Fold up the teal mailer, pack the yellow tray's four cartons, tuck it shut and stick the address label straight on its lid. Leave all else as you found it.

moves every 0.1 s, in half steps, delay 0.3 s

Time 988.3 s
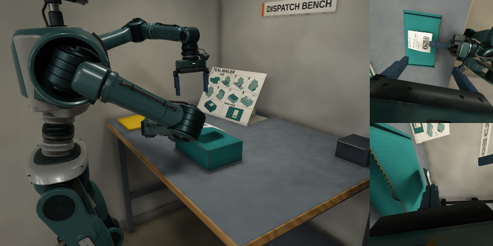C519 R512591513586515549513401508000e499558421 L506562519503600494409500459110e447500569

L509560510485488492500e486536518
L502538499490492494500
hold
L500500500
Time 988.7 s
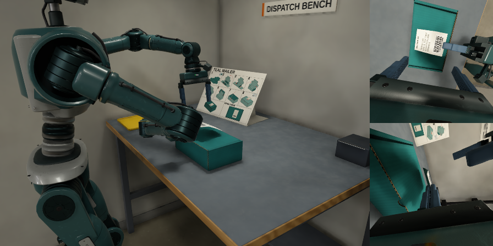C519 R510591515586514550512401507000e498560425 L510577529509598483413500451110e442512578

hold
hold
hold
R494508493499498498500 L500500500500500500460
R490518486499496498500 L501502498502500501460
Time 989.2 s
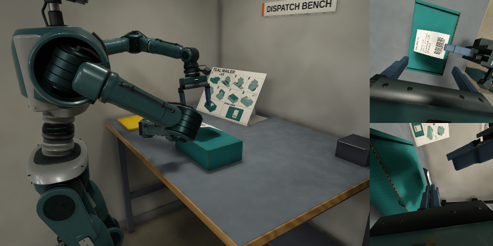C519 R510591515586514550512401507000e498560425 L510579529511598482414500450110e441513579

R490524488 L510512493505500503460
R496522495499498502500 L521526488508500506460
R498526499496500507500 L531538483512500507460
R497526497491500513500 L534542480515500508460
R493524496489500520500 L535546478515500508460
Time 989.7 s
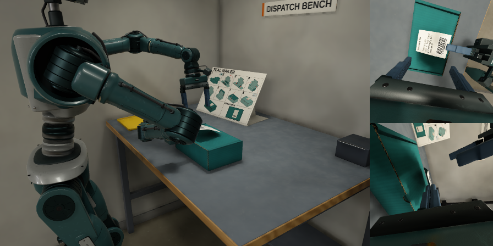C519 R508595513585513551511401507000e497561424 L512580528509598484414500450088e445514575

R492522494486500525500e507492496 L533550478515500508460
R495522497485500527500e510488497 L529550484512500507468
R498516499484500525500 L520550488509500504500
R500510500488500518500 L511548495506500500500e515520473
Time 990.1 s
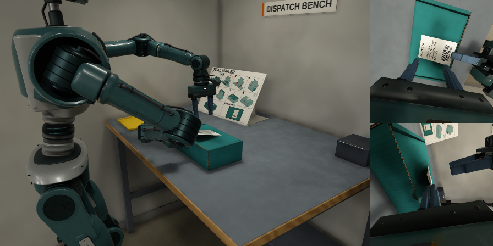C519 R508599512583523550520403512000e497562423 L518588524504600492414499450056e453517567

L505544496e513518480
L504538499
L502534499500500500500
R500500500 L501530502
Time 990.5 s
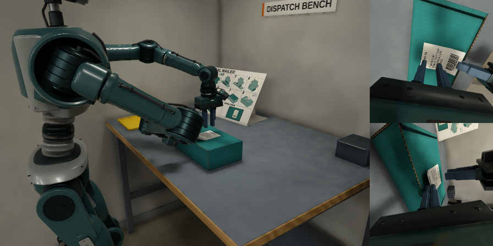C519 R507603512577542547536409522000e498559422 L522600522500600500414500450024e459523556

L500528500
L500520500
hold
L498520501499500502500
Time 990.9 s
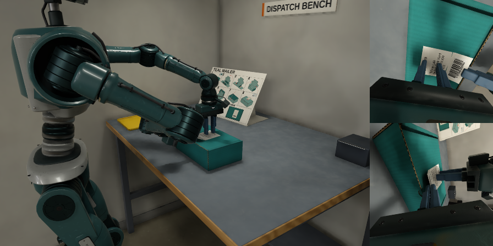C519 R507603512577542547536409522000e498559422 L523606522501600500414500450024e460526555

hold
R500500500500500500514
R502494501500500500513
R502486501
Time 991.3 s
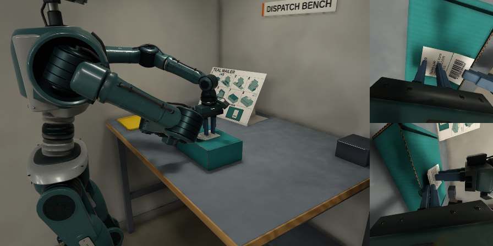C519 R507603512577542547536409522000e498559422 L523606522501600501414501450024e460526555

R490482494
R472484483
R453476467
R459472458
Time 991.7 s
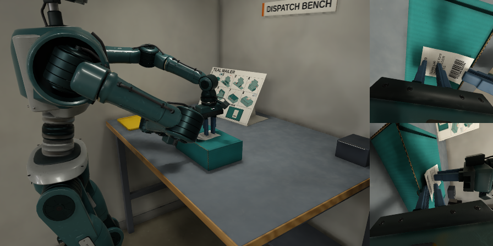C519 R507601512577542547536409522013e499559422 L523606522501600501414501449023e460526555

R486468444e513484459
R515466427500500500527e520468432
R535468419e519460414
R540470422e514458409
